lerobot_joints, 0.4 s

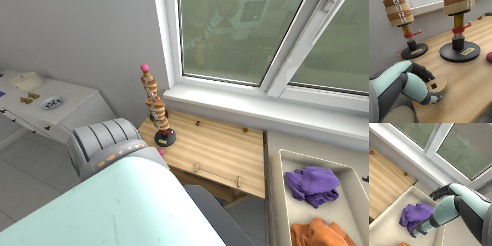R joints 50 72 -40 116 99 -70 45, 461 -198 304, -10 18 -98, 87 50 0, 77, tips 12 -5 105, 18 84 105, 4 84 105. L joints -22 22 68 69 110 -103 -19, 75 589 18, 19 -48 -86, -93 -37 0, 30, tips 13 -18 105, 18 -60 106, 3 -61 105. Torso joints 314. Base. Head 51 49. Camera 70 61 678, 37 51 -78, 77 -63 -4
{"right_j1.pos": 49.9, "right_j2.pos": 71.6, "right_j3.pos": -39.7, "right_j4.pos": 115.8, "right_j5.pos": 99.3, "right_j6.pos": -69.6, "right_j7.pos": 45.3, "right_grip.pos": 95, "right_thumb_x.pos": 12.2, "right_thumb_y.pos": -5.3, "right_thumb_z.pos": 104.8, "right_index_x.pos": 17.6, "right_index_y.pos": 84.0, "right_index_z.pos": 105.4, "right_middle_x.pos": 3.5, "right_middle_y.pos": 84.4, "right_middle_z.pos": 105.4, "left_j1.pos": -22.0, "left_j2.pos": 21.7, "left_j3.pos": 68.0, "left_j4.pos": 68.5, "left_j5.pos": 110.4, "left_j6.pos": -102.7, "left_j7.pos": -19.2, "left_grip.pos": 37, "left_thumb_x.pos": 13.1, "left_thumb_y.pos": -17.7, "left_thumb_z.pos": 104.5, "left_index_x.pos": 17.8, "left_index_y.pos": -60.2, "left_index_z.pos": 105.6, "left_middle_x.pos": 3.3, "left_middle_y.pos": -60.5, "left_middle_z.pos": 105.4, "t1.pos": 314.1, "forward.pos": 0.0, "left.pos": 0.0, "turn_left.pos": 0.0, "pan.pos": 50.6, "tilt.pos": 48.8}

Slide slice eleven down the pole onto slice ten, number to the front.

{"right_j1.pos": 49.9, "right_j2.pos": 71.6, "right_j3.pos": -39.7, "right_j4.pos": 115.8, "right_j5.pos": 99.3, "right_j6.pos": -69.6, "right_j7.pos": 45.3, "right_grip.pos": 95, "right_thumb_x.pos": 12.2, "right_thumb_y.pos": -5.3, "right_thumb_z.pos": 104.9, "right_index_x.pos": 17.4, "right_index_y.pos": 84.8, "right_index_z.pos": 105.3, "right_middle_x.pos": 3.6, "right_middle_y.pos": 84.3, "right_middle_z.pos": 105.4, "left_j1.pos": -22.7, "left_j2.pos": 21.5, "left_j3.pos": 67.8, "left_j4.pos": 70.2, "left_j5.pos": 111.1, "left_j6.pos": -103.0, "left_j7.pos": -17.7, "left_grip.pos": 16, "left_thumb_x.pos": 14.1, "left_thumb_y.pos": -39.9, "left_thumb_z.pos": 98.3, "left_index_x.pos": 17.0, "left_index_y.pos": -45.9, "left_index_z.pos": 101.5, "left_middle_x.pos": 3.3, "left_middle_y.pos": -52.5, "left_middle_z.pos": 103.2, "t1.pos": 314.1, "forward.pos": 0.0, "left.pos": 0.1, "turn_left.pos": 0.0, "pan.pos": 50.6, "tilt.pos": 48.8}
